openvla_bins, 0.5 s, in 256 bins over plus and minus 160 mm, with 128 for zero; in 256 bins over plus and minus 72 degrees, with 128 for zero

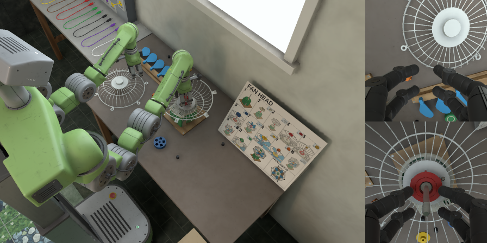R 0 -108 1478, 0 54 84, 38 78 -50, 35, tips 19 -26 146, 18 26 146, -18 26 146, -18 -26 147. L -234 -244 1564, 0 54 84, -37 -78 50, 20, tips 19 18 147, 18 -18 146, -18 -18 147, -18 18 147. Base. Camera 1350, 0 -54 -84

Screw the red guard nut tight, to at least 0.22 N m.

138 136 125 128 79 52 72 128 128 128 128 128 128 128 128 128 128 128 128 128 128 128 128 128 128 41 128 128 128 128 128 128 128 128 128 128 128 128 128 128 128
